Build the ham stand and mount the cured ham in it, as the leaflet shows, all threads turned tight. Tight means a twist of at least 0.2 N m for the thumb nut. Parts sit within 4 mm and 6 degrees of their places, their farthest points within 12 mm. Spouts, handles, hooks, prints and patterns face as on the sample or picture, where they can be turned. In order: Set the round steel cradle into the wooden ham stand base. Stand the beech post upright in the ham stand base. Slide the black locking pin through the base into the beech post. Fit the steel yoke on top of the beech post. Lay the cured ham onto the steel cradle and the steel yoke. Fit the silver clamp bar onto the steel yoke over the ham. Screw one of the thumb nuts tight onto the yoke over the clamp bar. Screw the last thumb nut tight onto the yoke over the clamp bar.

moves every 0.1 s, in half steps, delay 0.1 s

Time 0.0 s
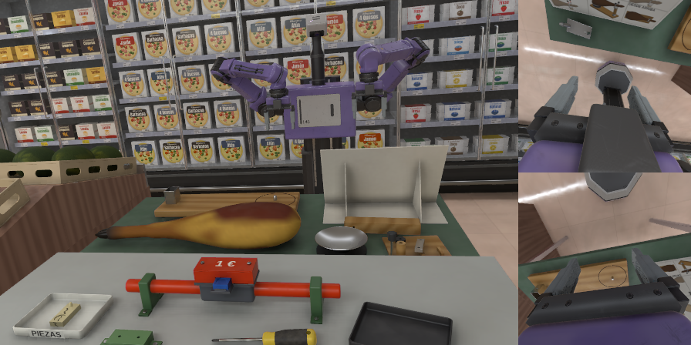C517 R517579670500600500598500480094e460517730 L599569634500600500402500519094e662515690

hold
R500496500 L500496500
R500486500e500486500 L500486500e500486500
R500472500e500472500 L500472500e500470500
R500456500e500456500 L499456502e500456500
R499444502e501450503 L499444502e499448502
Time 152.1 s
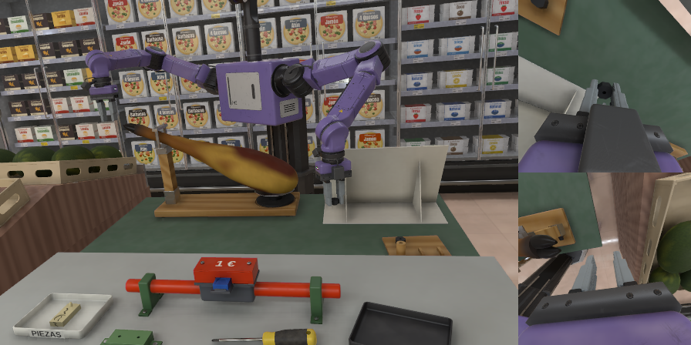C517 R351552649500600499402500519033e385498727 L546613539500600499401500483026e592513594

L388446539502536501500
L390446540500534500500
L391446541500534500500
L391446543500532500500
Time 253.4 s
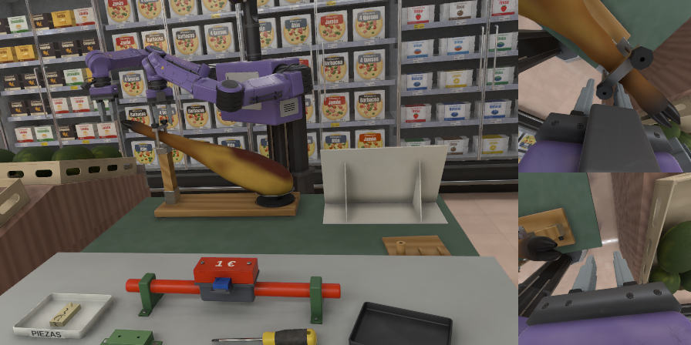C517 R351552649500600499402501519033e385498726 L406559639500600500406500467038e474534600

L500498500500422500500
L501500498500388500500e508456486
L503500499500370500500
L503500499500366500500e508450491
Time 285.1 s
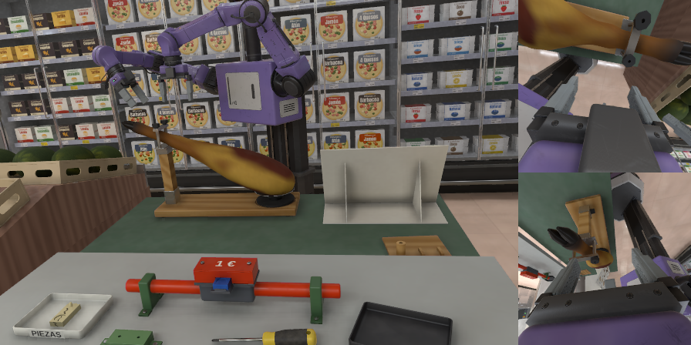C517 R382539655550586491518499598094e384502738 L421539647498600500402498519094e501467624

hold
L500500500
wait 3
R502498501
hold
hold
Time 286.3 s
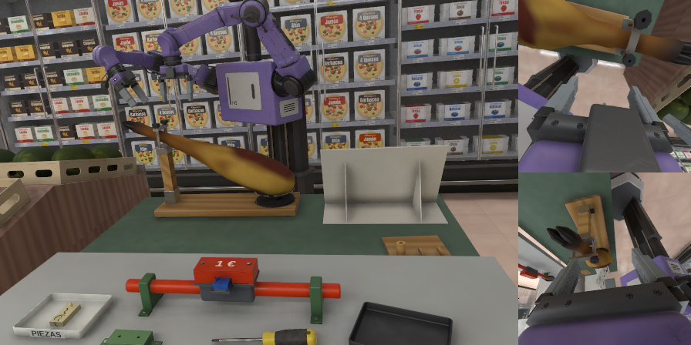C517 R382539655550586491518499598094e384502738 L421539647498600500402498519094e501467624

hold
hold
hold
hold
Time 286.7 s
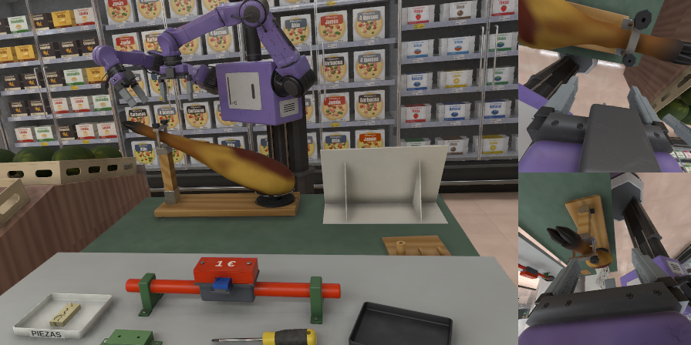C517 R382539655550586491518499598094e384502738 L421539647498600500402498519094e501467624

done
